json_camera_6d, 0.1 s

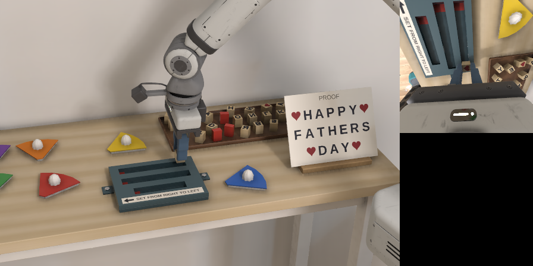R -40 36 1326, -6 80 60, -26 -59 77, 19. Base. Camera 743, 1 -87 -50
{"arm": {"position": [-0.040, 0.036, 1.326], "rotation": [-0.965, 0.104, -0.241, -0.255, -0.591, 0.765], "gripper": 0.019}, "base": [0.000, 0.000, 0.000]}

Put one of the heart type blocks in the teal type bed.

{"arm": {"position": [-0.041, 0.041, 1.329], "rotation": [-0.965, 0.101, -0.243, -0.255, -0.592, 0.765], "gripper": 0.000}, "base": [0.000, 0.000, 0.000]}
